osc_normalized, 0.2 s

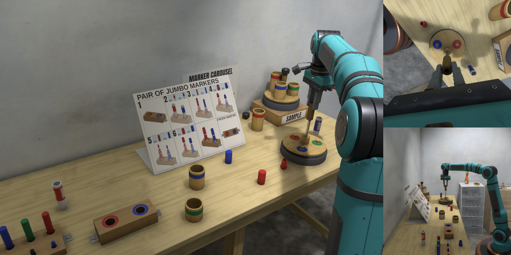R 560 -507 1017, 0 0 -100, 94 -34 0, 23. Camera -35 424 1483, 73 -48 -49, -55 -83 0

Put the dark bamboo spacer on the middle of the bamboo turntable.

[0.000, -0.002, -0.029, 0.000, 0.000, 0.000, 0.98]
